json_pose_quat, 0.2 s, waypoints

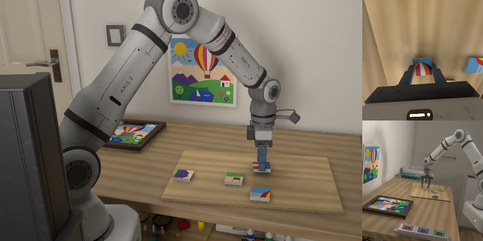R 400 -446 35, 0 1 -100, -100 5 0, 47. Base. Camera -669 -313 561, 94 9 -34, 8 -100 -4
{"arm": {"position": [0.400, -0.446, 0.035], "rotation": [0.001, -0.690, 0.724, 0.002], "gripper": 0.047}, "base": [0.000, 0.000, 0.000]}

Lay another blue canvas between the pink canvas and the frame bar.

{"arm": {"position": [0.448, -0.387, 0.061], "rotation": [0.001, -0.754, 0.657, 0.001], "gripper": 0.037}, "base": [0.000, 0.000, -0.001]}
